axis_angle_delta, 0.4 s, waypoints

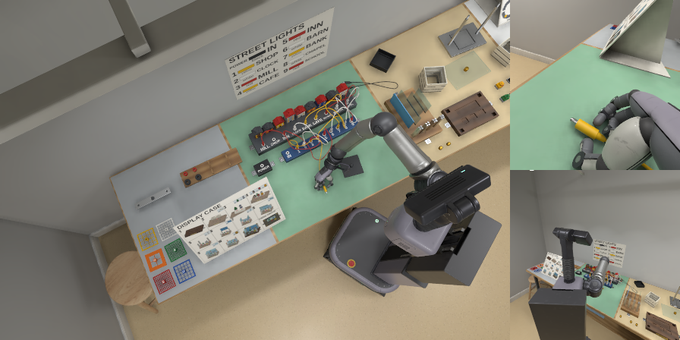R 401 -16 0, -47 35 -81, 60 80 0, 11, tips 14 23 90, 14 56 91, 5 37 62, -9 34 55. Base. Camera 331 388 1687, 22 -17 -96, -82 -56 -9

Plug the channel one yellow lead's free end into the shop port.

position: -0.1 0.1 -0.4; rotation: 0.68 0.73 0.10 0.1; gripper: 0.7; thumb: 0.0 0.4 0.0; index: 0.0 -0.4 0.0; middle: 0.0 0.0 0.0; ring: 0.0 0.0 0.0
base: 0.0 0.0 0.0
